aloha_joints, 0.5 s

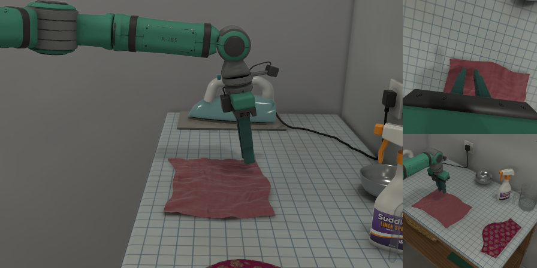R joints -59 85 93 57 -87 -75 -4, 744 412 46, 16 2 -99, 10 -99 -1, 24. Camera 644 -635 466, -1 94 -33, 100 2 1
[-1.031, 1.490, 1.628, 0.990, -1.517, -1.314, -0.068, 0.19]

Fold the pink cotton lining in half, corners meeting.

[-1.073, 1.522, 1.658, 1.336, -1.505, -1.383, -0.375, 0.25]
